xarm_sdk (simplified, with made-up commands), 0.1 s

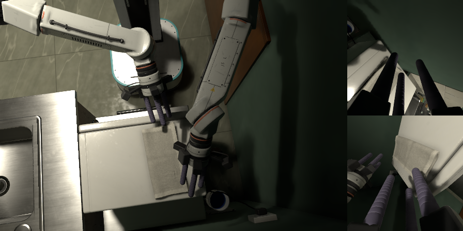R 714 53 1154, 81 14 -57, -13 -91 -40, 48. L 939 116 1162, 74 -22 -64, 61 -19 77, 48. Camera 926 58 2038, -24 4 -97, 14 99 1
right.set_servo_cartesian([714.0, 53.4, 1153.6, -144.8, -45.5, -34.6])
right.set_gripper_position(354)
left.set_servo_cartesian([938.7, 116.0, 1162.5, 129.7, 0.0, 73.2])
left.set_gripper_position(354)

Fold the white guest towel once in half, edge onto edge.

right.set_servo_cartesian([702.2, 15.1, 1162.9, -144.9, -45.4, -34.6])
left.set_servo_cartesian([937.1, 139.7, 1182.6, 129.7, 0.0, 75.2])
